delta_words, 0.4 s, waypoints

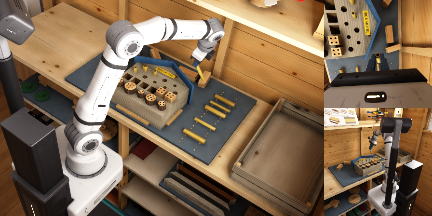R 229 950 1209, -10 94 32, 56 -21 80, 13. Base. Camera 2049, 6 71 70, 100 -9 0

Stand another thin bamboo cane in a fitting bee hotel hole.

R left 42 up 33 near 15 tipaway 6 ccw 3 tipleft 17 close 13 B500500500
